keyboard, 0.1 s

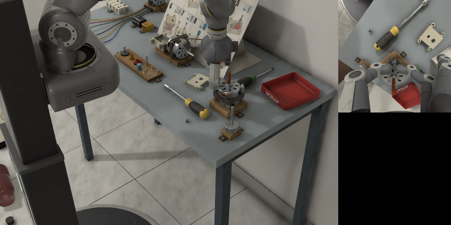R 114 944 1332, 0 100 0, 15 0 99, 8, tips 0 -18 158, 30 112 167, 0 14 160, -30 113 166. Camera 1046, -2 62 78, 100 4 0

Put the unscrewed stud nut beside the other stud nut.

> e13 x1 index 0 3 -3 ring 0 3 -3
